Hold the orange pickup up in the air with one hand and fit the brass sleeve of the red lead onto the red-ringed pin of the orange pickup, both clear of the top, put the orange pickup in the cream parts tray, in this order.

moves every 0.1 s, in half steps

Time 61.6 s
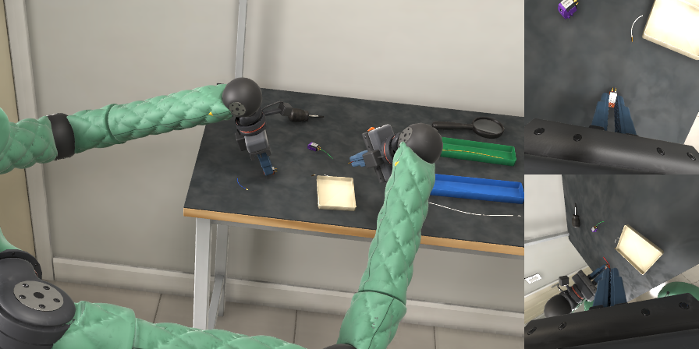C538 R571787635453566559541575448001e554800493 L526816659533594504511500401011e396816682

R493496505 L498478499
R488496514 L499458497498498496500
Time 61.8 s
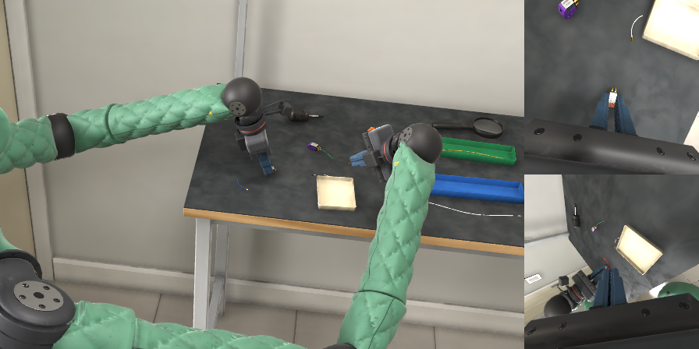C538 R571788635453566559540575448001e554800494 L526815659533594504511500401011e396815682

R481496521 L508438491489492491500
R475498527 L519432483478482485500
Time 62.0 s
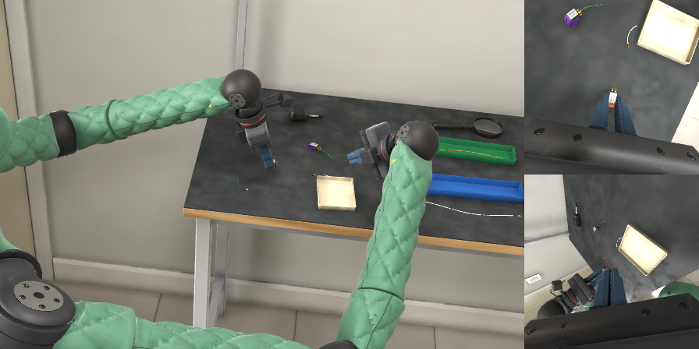C538 R570787637453566559541575448001e553800496 L527811658535594503513499401011e397814682

R470498536 L537438473462472478500e534532469
R463500544 L549454463450464471500e534560453
